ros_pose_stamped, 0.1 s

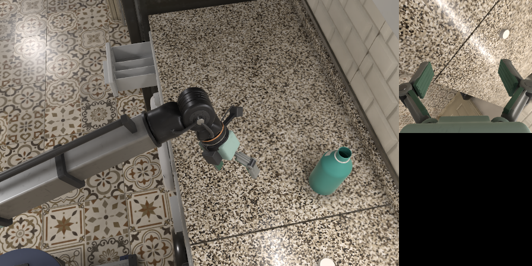R 900 31 1087, 39 -31 -87, 66 -57 50, 96. Base. Camera 736 -315 1902, 10 50 -86, 98 -20 0
pose: {position: {x: 0.9004, y: 0.0306, z: 1.0870}, orientation: {x: 0.877, y: 0.405, z: 0.118, w: 0.229}}
gripper: {position: 0.0960}
base: {forward: 0.0000, left: 0.0000, turn_left: 0.000}

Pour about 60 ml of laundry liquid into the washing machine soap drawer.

pose: {position: {x: 0.9473, y: 0.0358, z: 1.0653}, orientation: {x: 0.913, y: 0.302, z: 0.219, w: 0.166}}
base: {forward: -0.0001, left: 0.0000, turn_left: 0.000}
